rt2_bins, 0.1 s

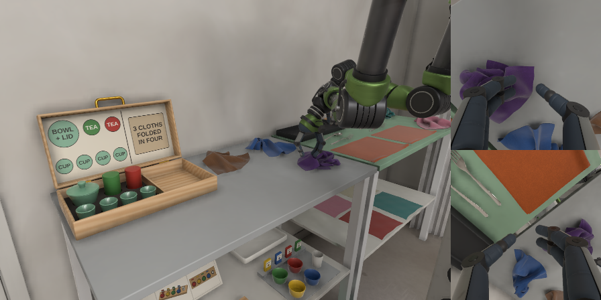R 521 -308 992, 0 0 -100, -83 56 0, 32, tips 0 -25 145, 12 24 147, -12 24 147. L 439 -45 917, 0 0 -100, 46 89 0, 32, tips 0 25 146, 12 -24 147, -12 -24 147. Base. Camera -204 841 1290, 76 -57 -32, -60 -80 -1

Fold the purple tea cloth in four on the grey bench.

0 128 128 128 128 128 128 191 128 128 128 128 128 128 128 128 128 128 128 125 128 128 130 192 128 127 129 128 129 128 128 129 129 128 128 128
